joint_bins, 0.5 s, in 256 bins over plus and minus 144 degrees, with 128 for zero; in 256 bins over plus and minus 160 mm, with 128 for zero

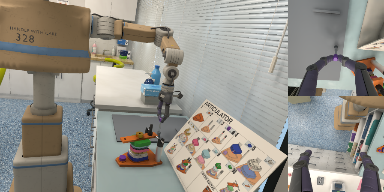R joints 142 28 -98 117 -84 49 88, 285 -196 424, 0 0 -100, 0 100 0, 126, tips 0 -74 146, 0 74 147. L joints 108 81 -129 97 -68 0 -75, 280 547 112, 0 0 -100, 100 1 0, 7, tips 0 11 145, 0 -13 146. Torso joints 674. Base. Camera 1106 102 509, -88 36 -30, 33 93 15

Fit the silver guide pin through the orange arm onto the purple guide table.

128 128 128 128 128 128 128 255 128 128 128 128 128 128 137 126 134 133 115 131 135 0 128 128 128 128 129 128 128 128 128 128
